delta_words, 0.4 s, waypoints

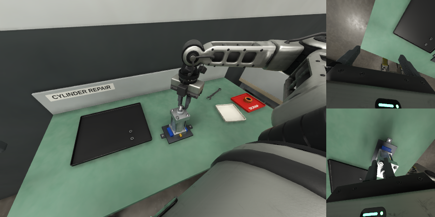R 87 320 344, 0 100 0, 82 0 -58, 20. L -409 224 77, 0 100 0, 84 0 54, 110. Base. Head -33 45. Camera 477, 0 71 71, 100 0 0

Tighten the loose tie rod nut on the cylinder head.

R left 4 away 1 ccw 52 L right 0 B500500500 E500500
